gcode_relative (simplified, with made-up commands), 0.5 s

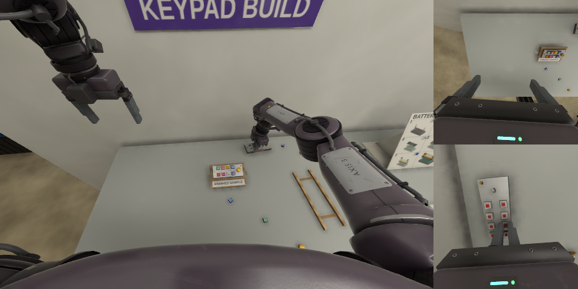R 635 -223 38, 0 0 -100, -98 -20 0, 9. L 428 278 433, 0 0 -100, 0 -100 0, 110. Base. Head 0 51. Camera 127 3 695, 62 0 -78, 0 -100 0

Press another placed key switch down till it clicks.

T1 G91 G1 X0.6 Y-1.7 Z12.6 A0.0 B0.0 C0.0 S9.8
T2 G91 G1 X2.5 Y-0.5 Z-0.8
